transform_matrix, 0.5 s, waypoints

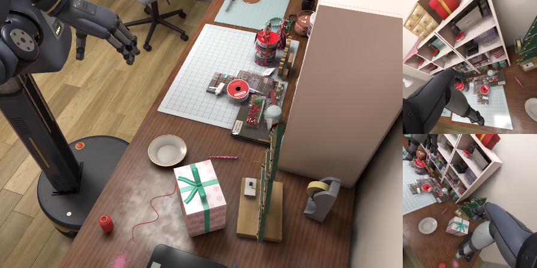R 339 -358 530, 0 0 -100, 100 0 0, 93, tips 15 -12 123, 19 106 124, 4 86 123, -13 92 123, -28 99 105. L 503 -93 502, 0 0 -100, -100 0 0, 96, tips 15 12 123, 21 -106 124, 4 -106 125, -13 -107 122, -28 -104 102. Camera 493 -966 1010, 4 62 -79, 100 -8 -2
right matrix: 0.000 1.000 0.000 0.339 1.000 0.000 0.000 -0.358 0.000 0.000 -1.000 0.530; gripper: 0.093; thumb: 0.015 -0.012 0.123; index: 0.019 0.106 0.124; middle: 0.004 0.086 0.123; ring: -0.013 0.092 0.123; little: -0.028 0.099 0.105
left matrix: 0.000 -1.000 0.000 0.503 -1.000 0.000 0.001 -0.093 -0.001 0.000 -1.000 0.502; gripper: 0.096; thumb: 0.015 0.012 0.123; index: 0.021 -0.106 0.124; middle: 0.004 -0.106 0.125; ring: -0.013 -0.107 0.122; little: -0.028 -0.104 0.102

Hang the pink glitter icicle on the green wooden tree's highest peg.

right gripper: 0.071; index: 0.016 0.106 0.124; middle: 0.006 0.042 0.075; ring: -0.010 0.040 0.067; little: -0.021 0.038 0.063
